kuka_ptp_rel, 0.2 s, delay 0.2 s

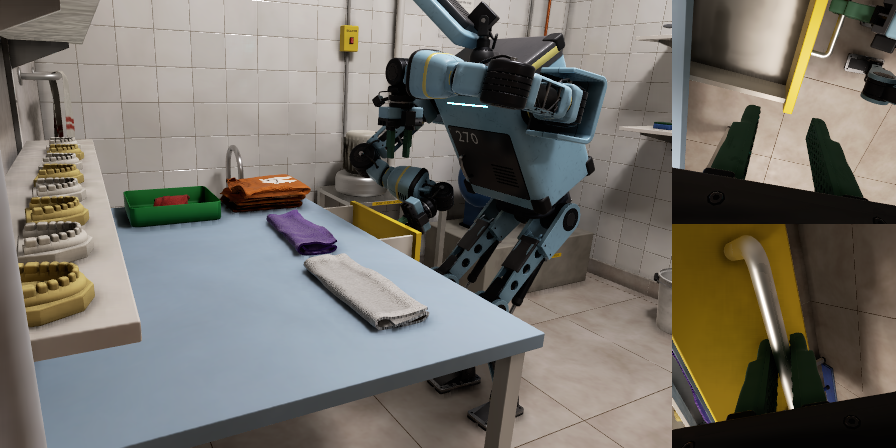R joints 81 17 -119 118 -18 -110 24, 375 -57 667, 87 -4 -49, -49 1 -87, 12. L joints 131 23 -88 108 -81 93 -4, 446 52 932, 0 1 -100, -100 0 0, 39. Torso joints 338. Base. Camera 1234 1166 1129, -46 -84 -28, -88 47 3

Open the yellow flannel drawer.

R: PTP_REL {A1 -3.90, A2 0.50, A3 1.39, A4 0.72, A5 -4.01, A6 -0.99, A7 -2.79}
R: GRIP(0.0)
